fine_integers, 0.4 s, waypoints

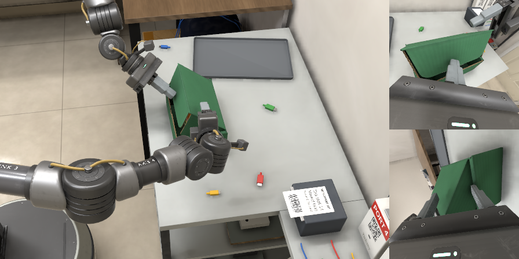R 713 -87 139, 7 88 -47, -3 -47 -88, 78. L 635 28 139, 71 -47 -52, -55 -84 0, 0. Base. Camera 545 -898 1120, 11 62 -78, 99 -16 1
71327,-8667,13937,-20552,741,-547,7827,63479,2757,13945,24155,-7226,13475,0,0,0,0

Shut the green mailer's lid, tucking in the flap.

71302,-8575,13422,-20583,778,-441,7957,63852,3031,13292,24227,-7193,13470,0,5,0,3
